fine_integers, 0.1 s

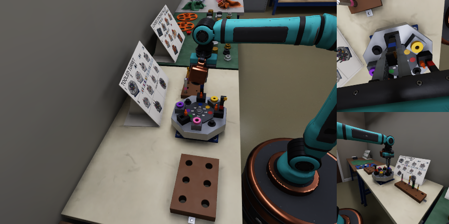R 592 -93 1009, 0 0 -100, -100 4 0, 17. Camera 557 710 1573, 19 -70 -69, -98 -19 -7
59156,-9259,100904,-21801,22603,-39,1670

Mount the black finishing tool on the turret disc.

59204,-9284,100642,-21800,22607,-39,670
